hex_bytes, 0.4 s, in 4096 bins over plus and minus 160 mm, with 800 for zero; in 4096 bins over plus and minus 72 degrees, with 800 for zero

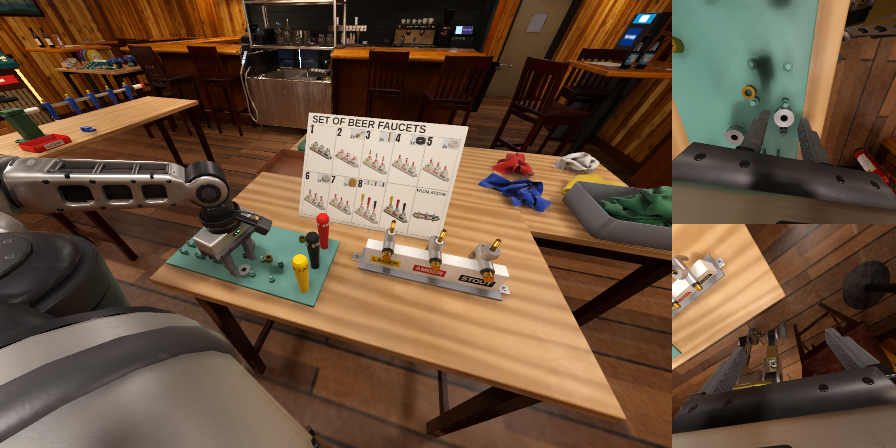R 423 145 35, 0 100 0, 82 0 -57, 110. L -212 407 319, 0 100 0, -45 0 -89, 41. Base. Head 34 42. Camera 457, 0 67 74, 100 0 0

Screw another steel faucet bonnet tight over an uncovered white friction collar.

8008008008008008000007E181090280C7FD7F0A13800800800800800
